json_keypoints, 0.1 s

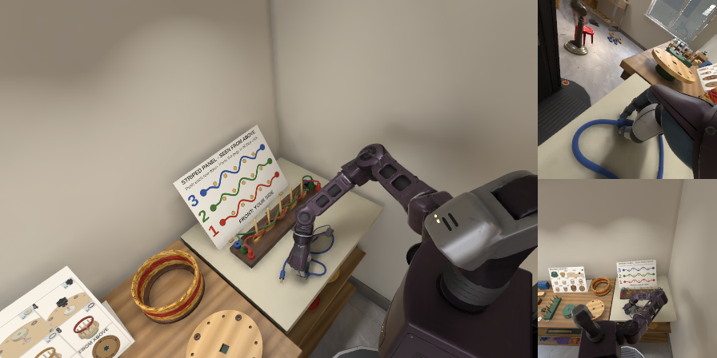R 371 -138 16, -21 0 -98, -3 100 0, 3, tips 7 27 104, 16 48 105, 6 37 53, -9 36 47, -18 35 43. Base. Camera 155 301 908, 44 -59 -68, -84 -53 -8
{"arm": {"points": [396.5, -137.9, 133.7, 371.4, -150.0, 16.4, 370.8, -126.9, 16.5], "thumb": [6.8, 26.8, 103.9], "index": [16.2, 47.6, 105.4], "middle": [5.6, 37.5, 52.8], "ring": [-8.9, 35.8, 46.9], "little": [-18.4, 34.8, 43.0]}, "base": [0.0, 0.0, 0.000]}

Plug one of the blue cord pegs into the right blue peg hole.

{"arm": {"points": [396.8, -137.8, 133.8, 371.7, -148.4, 16.5, 371.2, -128.4, 16.5], "thumb": [8.8, 32.8, 102.4], "index": [15.7, 41.7, 103.5], "ring": [-9.1, 36.0, 46.6], "little": [-18.0, 34.8, 43.1]}, "base": [-0.1, 0.2, 0.000]}
